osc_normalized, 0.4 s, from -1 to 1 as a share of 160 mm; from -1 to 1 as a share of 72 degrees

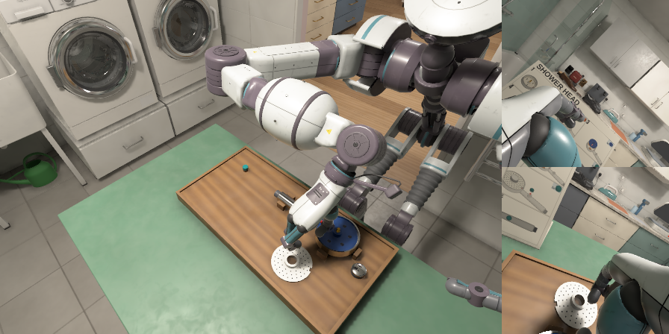R 682 17 77, 5 0 -100, 96 -28 4, 24, tips 24 27 133, 25 89 135, 9 54 92. L 759 309 276, 49 -85 -19, -87 -49 -7, 119, tips 21 13 152, 30 -130 154, 6 -130 154. Camera 1011 208 701, -46 -52 -71, -72 70 -5

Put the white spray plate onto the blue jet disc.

[0.129, -0.074, -0.029, 0.000, -0.004, -0.299, 0.60, 0.000, 0.000, 0.000, 0.000, 0.000, 0.000, 0.000, 0.000, 0.000, 0.000, 0.000, 0.000, 0.000, 0.000, 0.000, -1.00, 0.000, 0.000, 0.000, 0.000, 0.000, 0.000, 0.000, 0.000, 0.000]
